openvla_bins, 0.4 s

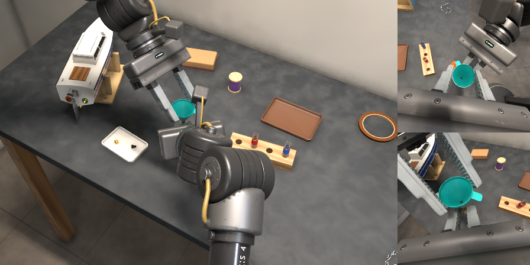R -29 -8 833, -18 -22 96, 97 -18 15, 13. L -29 -45 789, 48 84 24, -73 54 -42, 42. Camera 799, 0 -62 -78

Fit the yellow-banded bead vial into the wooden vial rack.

128 128 128 128 128 128 22 128 131 132 128 128 128 93
